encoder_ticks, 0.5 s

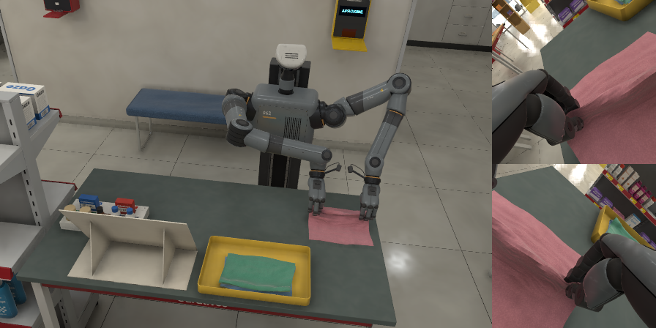R joints 95 10 -85 92 -125 84 -77, 398 195 59, 0 0 -100, 100 6 0, 0, tips 14 39 122, 24 50 125, 6 59 122, -13 49 121. L joints 32 130 -80 143 11 -18 97, 391 378 59, -1 -2 -100, -100 -6 1, 0, tips 18 -42 121, 24 -57 124, 6 -53 123, -13 -50 121. Torso joints 590. Base. Camera 1846 94 1200, -83 -12 -55, -17 98 4
3132,2160,1084,3100,628,3005,1174,0,14,39,122,24,50,125,6,59,122,-13,49,121,2415,3523,1140,3670,2178,1847,3156,0,18,-42,121,24,-57,124,6,-53,123,-13,-50,121,590,0,0,2048

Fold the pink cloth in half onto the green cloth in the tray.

3163,2214,1128,3070,679,3002,1085,0,21,65,110,22,30,115,6,58,122,-13,48,121,2321,3555,1400,3677,2538,1821,2953,0,21,-66,110,23,-39,117,6,-47,120,-13,-51,121,592,0,0,2048
